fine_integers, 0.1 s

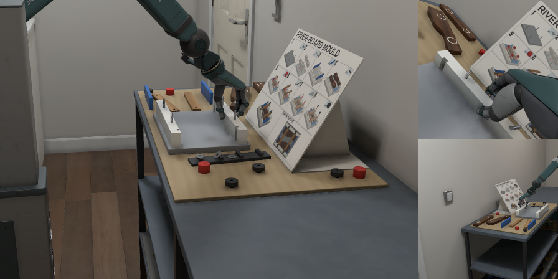R 209 -616 929, 4 1 -100, 15 -99 -1, 20, tips 15 28 125, 21 64 125, 4 62 125. Base. Camera -1282 -190 1405, 91 -23 -34, -24 -97 2
20945,-61576,92911,-31213,-2420,-640,1952,1544,2838,12476,2076,6404,12491,415,6176,12508,0,0,0

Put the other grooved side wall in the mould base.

20935,-61584,92901,-31217,-2436,-635,2397,1545,2517,12477,2088,6738,12503,409,6497,12528,2,0,4
